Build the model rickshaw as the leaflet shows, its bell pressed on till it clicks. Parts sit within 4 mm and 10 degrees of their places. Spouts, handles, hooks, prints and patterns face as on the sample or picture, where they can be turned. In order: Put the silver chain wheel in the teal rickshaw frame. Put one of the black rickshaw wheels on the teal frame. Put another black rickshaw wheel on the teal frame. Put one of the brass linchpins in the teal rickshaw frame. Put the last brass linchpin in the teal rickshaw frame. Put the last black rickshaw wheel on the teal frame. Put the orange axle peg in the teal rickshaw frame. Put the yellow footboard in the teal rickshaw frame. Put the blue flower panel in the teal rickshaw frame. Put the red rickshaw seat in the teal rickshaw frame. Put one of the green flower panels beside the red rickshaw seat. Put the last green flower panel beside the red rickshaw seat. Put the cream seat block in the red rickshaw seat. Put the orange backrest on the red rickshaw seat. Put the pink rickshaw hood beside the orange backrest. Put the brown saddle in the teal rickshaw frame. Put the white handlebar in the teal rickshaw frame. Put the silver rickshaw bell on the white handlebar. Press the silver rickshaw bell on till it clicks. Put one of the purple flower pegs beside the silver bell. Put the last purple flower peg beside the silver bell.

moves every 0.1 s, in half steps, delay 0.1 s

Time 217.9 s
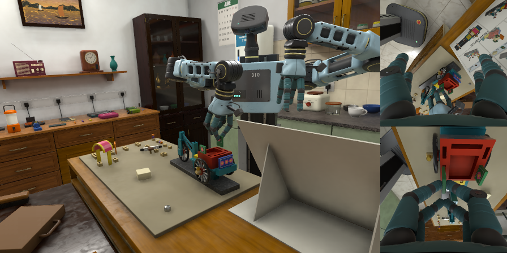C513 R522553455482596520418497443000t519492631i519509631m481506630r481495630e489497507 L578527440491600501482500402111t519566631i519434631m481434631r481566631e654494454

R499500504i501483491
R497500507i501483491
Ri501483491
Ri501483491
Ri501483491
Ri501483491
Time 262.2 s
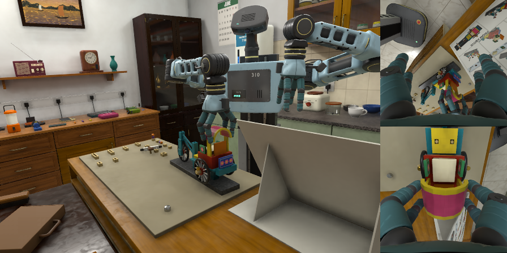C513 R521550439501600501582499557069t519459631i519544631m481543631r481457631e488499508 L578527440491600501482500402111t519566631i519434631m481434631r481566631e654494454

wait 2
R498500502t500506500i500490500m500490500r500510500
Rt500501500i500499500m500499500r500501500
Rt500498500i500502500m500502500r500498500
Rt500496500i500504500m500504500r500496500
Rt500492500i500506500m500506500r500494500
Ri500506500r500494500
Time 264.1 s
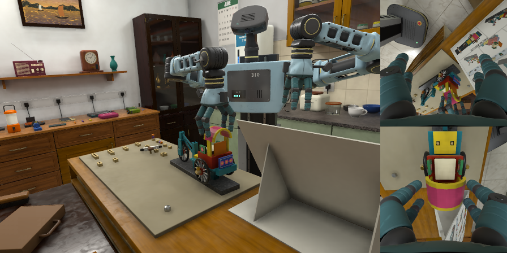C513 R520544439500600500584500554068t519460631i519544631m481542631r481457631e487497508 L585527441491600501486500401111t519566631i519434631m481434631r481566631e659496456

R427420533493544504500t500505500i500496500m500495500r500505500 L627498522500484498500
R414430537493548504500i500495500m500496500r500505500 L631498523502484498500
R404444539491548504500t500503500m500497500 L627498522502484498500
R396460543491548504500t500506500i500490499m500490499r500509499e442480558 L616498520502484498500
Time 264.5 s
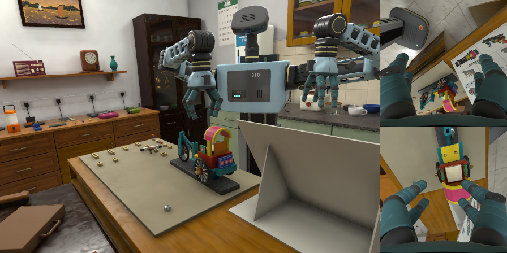C513 R508531444498600495594504533054t519466631i519536631m481535631r481465631e481490515 L605527444490600500494500400111t519566631i519434631m481434631r481566631e674502467

R392474544491548504500t500502500i500497500m500497500r500503500e441486563 L602498519502486498500
R389484546490548502500t500499500i500499500m500501500r500499500e441494565 L585498516502490498500
R387496547490548502500i500502500r500497500e442502569 L566498513502492498500
R389508546488548502500i500502500 L543498510
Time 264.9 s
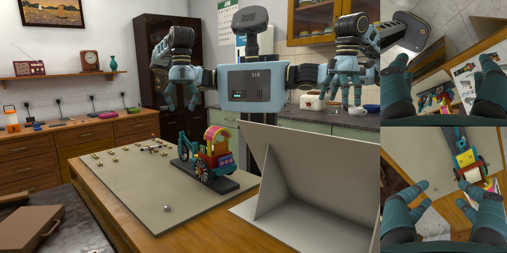C513 R491527450494599491600506506048t519468631i519532631m481531631r481468631e471487525 L621527446490600500501500400111t519566631i519434631m481434631r481566631e683509478

R390522544488548502500
R398538543488548500500
R406556539488548500500
R415572535487548498500
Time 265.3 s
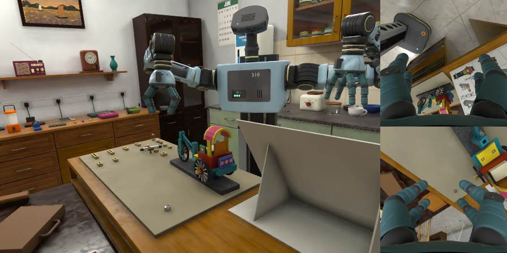C513 R474531457491599486598506479050t519467631i519533631m481533631r481467631e462490537 L625527447491600500503501400111t519566631i519434631m481434631r481566631e685511482

R427582531487546498500e468534555
R438584528487544498500
R448578525487538498500
R457568521489532498500
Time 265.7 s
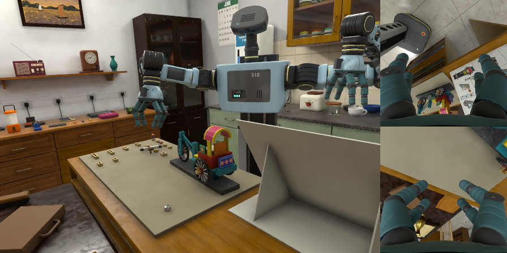C513 R462544461487597482589503454050t519467631i519533631m481533631r481467631e456496546 L625527447491600500503501400111t519566631i519434631m481434631r481566631e685512482

R465554517491526498500
R478534512494518499500
R489516506 L500500502
hold
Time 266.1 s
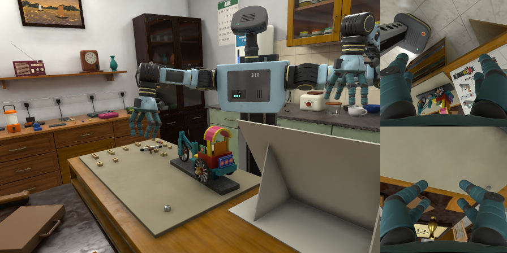C513 R456552463486597479582500442050t519467631i519533631m481533631r481467631e453500551 L625527447491600500503501400111t519566631i519434631m481434631r481566631e685512482

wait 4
L498498502
R502500502 L496498503
hold
hold
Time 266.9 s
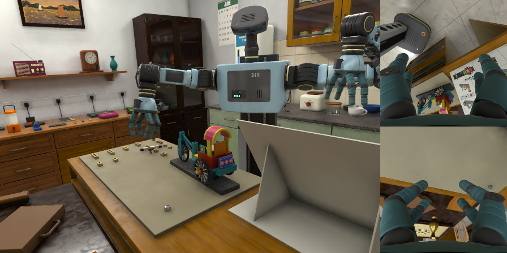C513 R456552463485597479581500442050t519467631i519533631m481533631r481467631e453500551 L625527447491600500503501400111t519566631i519434631m481434631r481566631e685511482

hold
hold
B501500496
B502501485
B504501469
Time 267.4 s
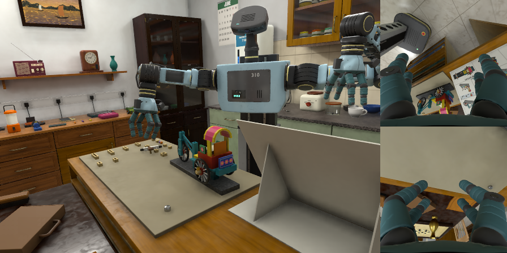C513 R456553464485597479581500441050t519467631i519533631m481533631r481467631e453500551 L624527446491600500503501400111t519566631i519434631m481434631r481566631e684511481

B506502453
B508502441
B510502434
B510502431
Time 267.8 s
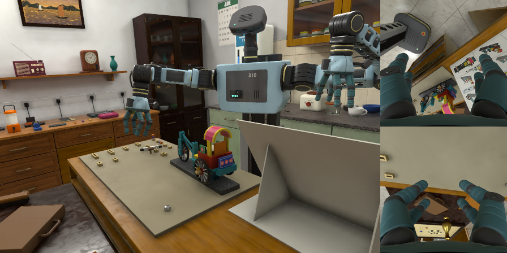C513 R445553478482597481573500432050t519467631i519533631m481533631r481467631e453500565 L609527439491600501490501401111t519566631i519434631m481434631r481566631e674511466

B510503432
B509502437
B508502446
B505501459
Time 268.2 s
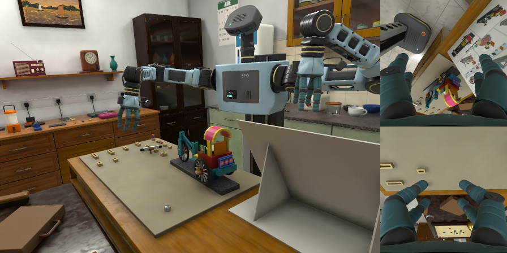C513 R430553502479597485558500418050t519467631i519533631m481533631r481467631e456500586 L584527431492600503470501405111t519566631i519434631m481434631r481566631e652511445

B503501475
hold
hold
hold
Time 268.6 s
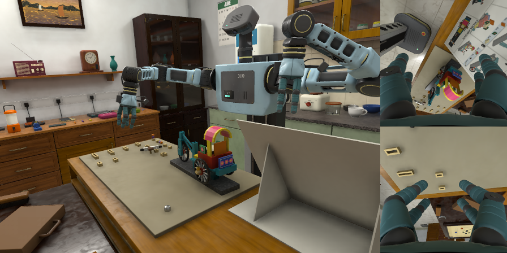C513 R426553513478597487551500414050t519467631i519533631m481533631r481467631e459500595 L573527430492600504462501407111t519566631i519434631m481434631r481566631e642511437

hold
L500500502
hold
hold
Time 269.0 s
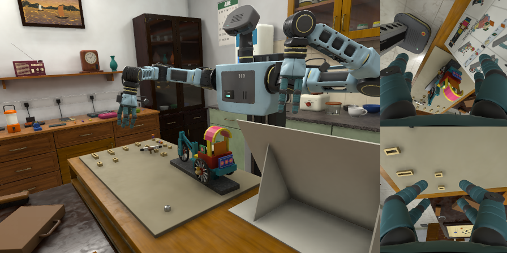C513 R426553513478597487551500414050t519467631i519533631m481533631r481467631e459500594 L574527430492600504463501407111t519566631i519434631m481434631r481566631e643511438

R515512513
R527526525
R545544540
R555556552
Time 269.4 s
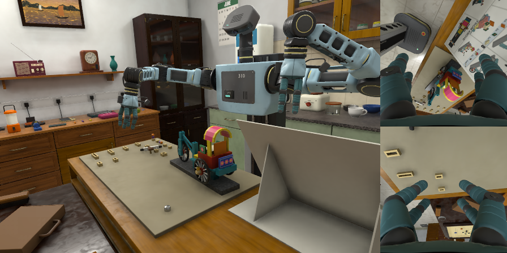C513 R428554514478597487551500414050t519467631i519533631m481533631r481467631e459501596 L574527430492600504463501407111t519566631i519434631m481434631r481566631e643511438

R565566561500498500500
R568572564
R565572559
R557568550
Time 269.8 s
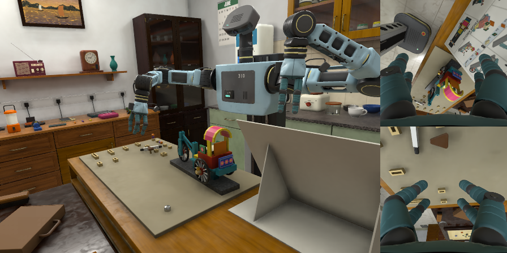C513 R437564523477596486551500414050t519467631i519533631m481533631r481467631e461505606 L574527430492600504463501407111t519566631i519434631m481434631r481566631e643511438

R539562533
R522554520
R510536510
R503520505
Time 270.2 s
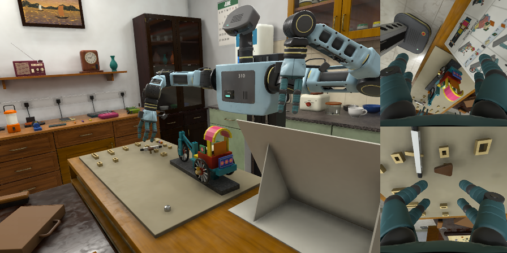C513 R444575529477596486552500414050t519467631i519533631m481533631r481467631e463509612 L574527430492600504463501407111t519566631i519434631m481434631r481566631e643511438

hold
hold
hold
R500512500
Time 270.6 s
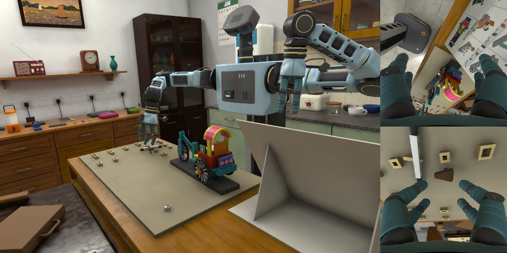C513 R445577529478597487552500414050t519467631i519533631m481533631r481467631e463510612 L574527430492600504463501407111t519566631i519434631m481434631r481566631e643511438

R498526498e496500491
R498536498e494504489
R498538498e496504489
R500532500
